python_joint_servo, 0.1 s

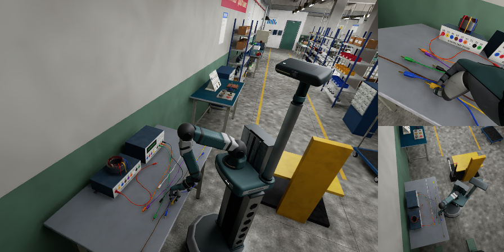R joints 13 63 139 -64 38, 427 -49 24, 26 32 -91, 74 -67 -2, 0, tips 15 36 123, 16 58 125, 7 45 63. Torso joints 747. Base. Camera 698 741 1108, -33 -79 -51, -94 34 8
arm.servo_j([0.221, 1.092, 2.422, -1.112, 0.664])
arm.gripper.move(0.000)
arm.move_thumb(0.015, 0.036, 0.123)
arm.move_index(0.016, 0.058, 0.125)
arm.move_middle(0.007, 0.045, 0.063)
torso.move(0.747)
base.move(0.000, 0.000, 0.000)

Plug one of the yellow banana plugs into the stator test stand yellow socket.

arm.servo_j([0.243, 1.019, 2.482, -1.098, 0.664])
arm.move_thumb(0.017, 0.050, 0.118)
arm.move_index(0.018, 0.045, 0.120)
arm.move_middle(0.007, 0.045, 0.064)
